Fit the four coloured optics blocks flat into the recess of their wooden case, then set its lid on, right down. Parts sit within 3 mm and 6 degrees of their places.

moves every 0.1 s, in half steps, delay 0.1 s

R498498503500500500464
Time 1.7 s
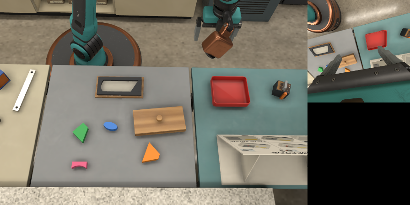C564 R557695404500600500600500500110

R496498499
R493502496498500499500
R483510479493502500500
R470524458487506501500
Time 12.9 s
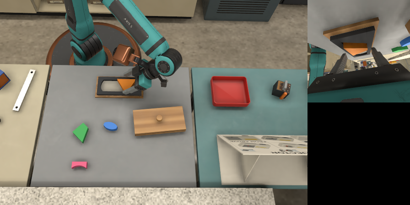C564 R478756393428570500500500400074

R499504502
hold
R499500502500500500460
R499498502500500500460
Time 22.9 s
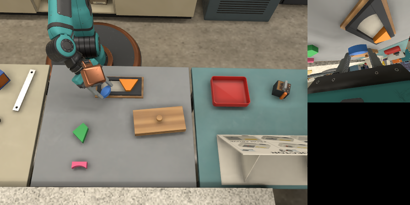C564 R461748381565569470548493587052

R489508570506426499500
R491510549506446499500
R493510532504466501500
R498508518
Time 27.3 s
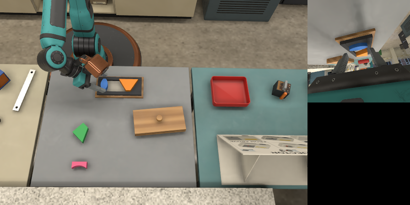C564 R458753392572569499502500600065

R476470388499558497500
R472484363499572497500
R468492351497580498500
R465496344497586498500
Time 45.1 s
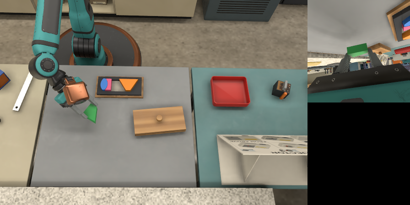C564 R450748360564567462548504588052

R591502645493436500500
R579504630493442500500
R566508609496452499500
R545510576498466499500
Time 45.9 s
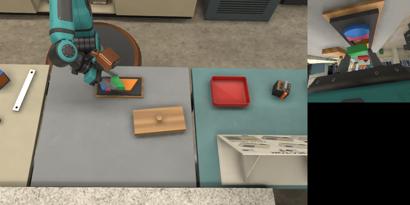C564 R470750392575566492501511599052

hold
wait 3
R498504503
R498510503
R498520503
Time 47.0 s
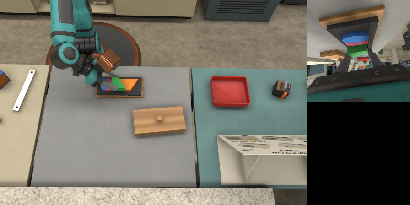C564 R470754393575566493500510599052

R497506508
R498502511
R499500509
R500502507504500501500
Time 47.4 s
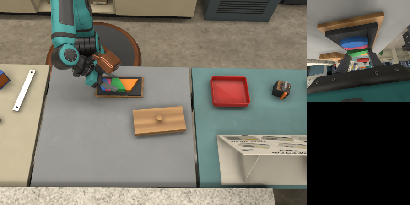C564 R470756394575566493500510599052

R499504504510500499500
R499508502516498498500
R498510499517500499500
R500508500514498500500
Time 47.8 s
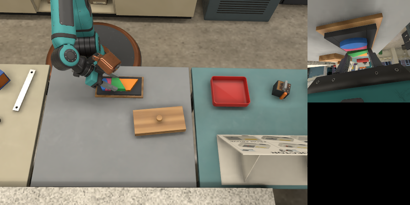C564 R469757394575566495500506600052

R500506500
hold
hold
hold
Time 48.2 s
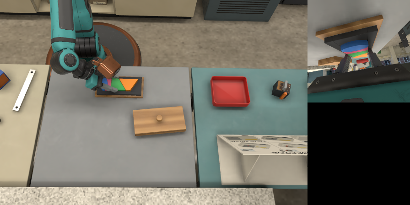C564 R469758394575567501500500600052

R500502500500500500513
hold
hold
hold
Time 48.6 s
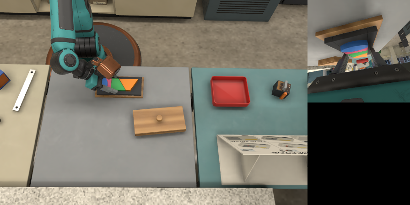C564 R469758394575566501500500600065

R501498503
R501490503
R502472501500502500500
R507448497500504500500
R518430488500508500485
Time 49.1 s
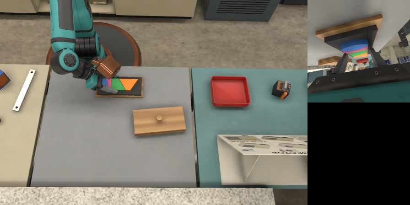C564 R469756394575566500500499600065

R534424470500516500500
R558432450500528500500
R581452426498540499500
R600472413498548499500
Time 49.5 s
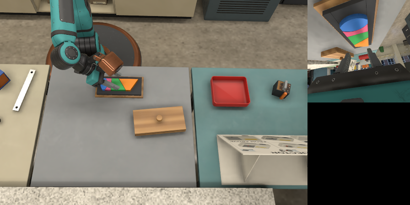C564 R474746390574567495507499600050

R610486400498554499500
R615494397498558499500
R617496393498560499500
R614496398497558498500
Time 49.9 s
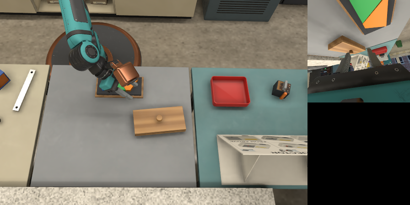C564 R490743375570567476534499594050

R608498404497554498500
R592500420497546498500
R574504436497536498500
R551506457497524498500
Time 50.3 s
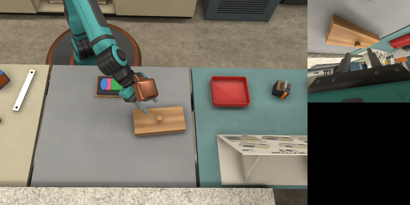C564 R507743359559567456560499580050

R529508474497514498500
R515508488498508499500
hold
hold
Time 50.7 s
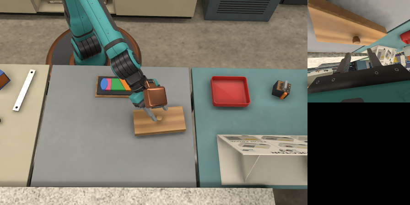C564 R514745354555566449568500573050

hold
hold
R499498502
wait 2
R499508502
R499520502
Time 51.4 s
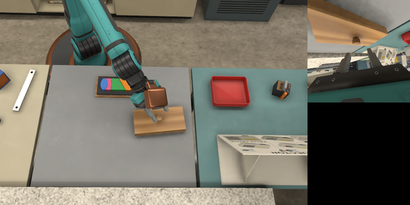C564 R515745353554566449569500572050

R499534502
R499542502
R498538503
R496530502
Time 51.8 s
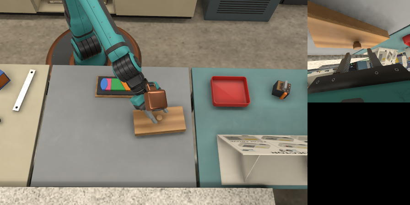C564 R515750353554566449569500572050

R498518503
R499510502
hold
R499500502
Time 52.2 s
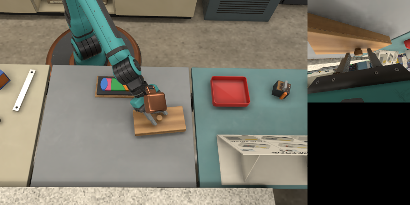C564 R515754353554566449569500572050

hold
R499498502499500502460
R499496502500500500460
R499496502500500500460
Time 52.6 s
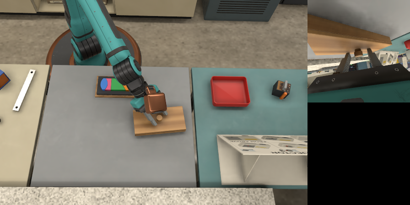C564 R515755353554566448569500572040

R499496502500500500471
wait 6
R496496502
hold
hold
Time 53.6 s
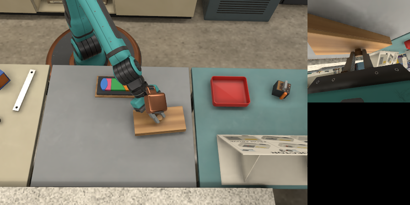C564 R515755353554567449569500572023

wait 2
R499488502
R498478503
R493458507
R483442518
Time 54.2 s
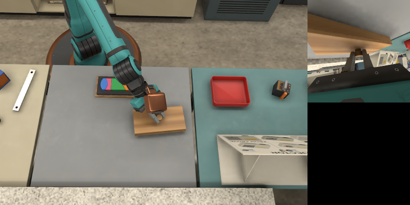C564 R514754353554567449569500572023

R459432540502502501500
R432432565503506502500
R402450593506508502500
R380468615506510502500
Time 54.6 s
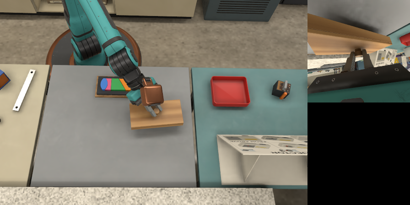C564 R510745358553567449570500572023

R367488627507510504500
R363498629507512504500
R374506620508510506500
R392510603507510504500
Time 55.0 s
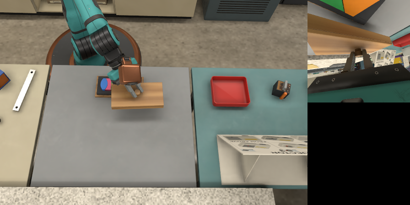C564 R490741376550569448573499568023

R423512576
R451512549503504502500
R474508524
R489506509
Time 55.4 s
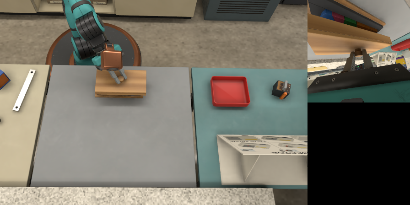C564 R475743390546572448576498565023

hold
hold
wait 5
R502500501
hold
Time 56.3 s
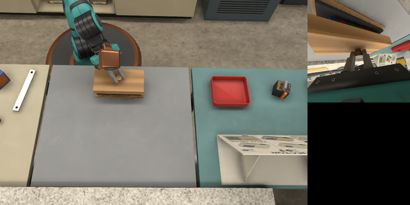C564 R474744391546572448576498564023

hold
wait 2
R501504503
R502512504
R502520504
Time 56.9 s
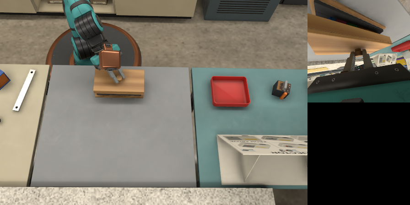C564 R474744391546572448576498565023

R503526502500502500500
R502524501
R499522502
R498514503
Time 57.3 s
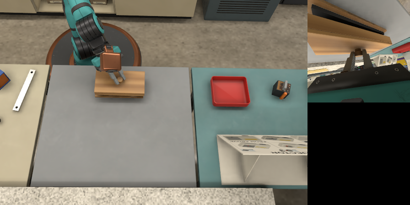C564 R475748391546572448577498564023

R497506505
R496500507
R494500508
R494502508496500499500
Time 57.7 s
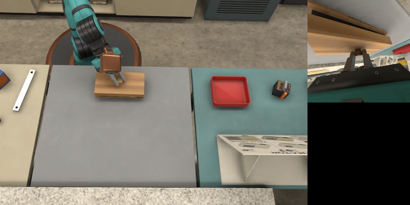C564 R474750391545572448577498564023

R496506507492500497500
R498510506489500495500
R498512506487500494500
R499512504489500495500
